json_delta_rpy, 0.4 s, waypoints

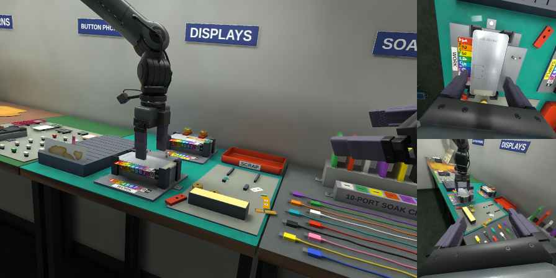R 173 -89 250, 69 68 -26, 72 -58 38, 94. L 351 355 89, 3 -1 -100, 99 -14 3, 79. Base. Camera -270 28 316, 93 26 -25, 29 -95 10

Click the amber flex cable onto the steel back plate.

{"right": {"position": {"x": 0.1, "y": -0.3, "z": 0.1}}, "left": {"position": {"x": -6.0, "y": -80.1, "z": 2.3}, "rotation": {"roll": 0.3, "pitch": 0.4, "yaw": -16.4}, "grip": 0.66}}
